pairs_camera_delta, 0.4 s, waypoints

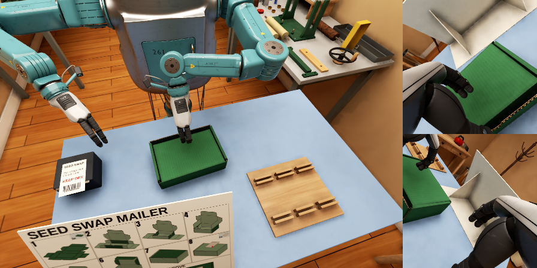R -327 -4 593, 15 68 72, 68 46 -57, 91, tips 15 -6 124, 21 99 125, 4 100 126. L -69 -13 661, -5 46 88, -33 -84 43, 64, tips 15 -7 124, 21 -86 125, 4 -86 126. Base. Camera 667, 0 -57 -82

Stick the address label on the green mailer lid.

R: position x=+0 y=+0 z=+0 grip=+1 thumb thumb_x=+0 thumb_y=+0 thumb_z=+0 index index_x=+0 index_y=+0 index_z=+0 middle middle_x=+1 middle_y=-1 middle_z=+0 | L: position x=+0 y=-17 z=-27 rotation rx=-2.6 ry=+0.8 rz=-0.5 grip=-1 thumb thumb_x=+0 thumb_y=+0 thumb_z=+0 index index_x=+0 index_y=+0 index_z=+0 middle middle_x=+0 middle_y=+0 middle_z=+0 | base forward=+0 left=+0 turn_left=+0.0
